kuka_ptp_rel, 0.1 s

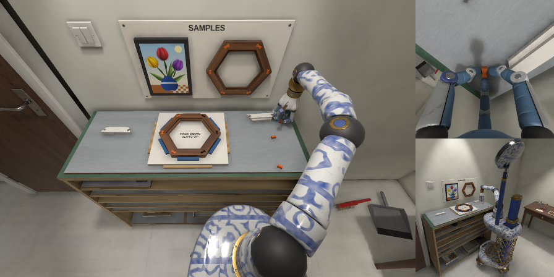R joints 44 70 64 52 -59 83 -17, 639 -217 30, -1 0 -100, 94 33 0, 18, tips 0 -17 146, 15 9 146, -15 9 146. Torso joints 504. Base. Head 0 52. Camera 16 151 662, 62 0 -78, 0 -100 0

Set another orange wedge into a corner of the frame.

GRIP(9.6)
SET_thumb({thumb_x 0.0, thumb_y 1.0, thumb_z 0.0})
SET_index({index_x -1.0, index_y -0.5, index_z 0.0})
SET_middle({middle_x 1.0, middle_y -0.5, middle_z 0.0})
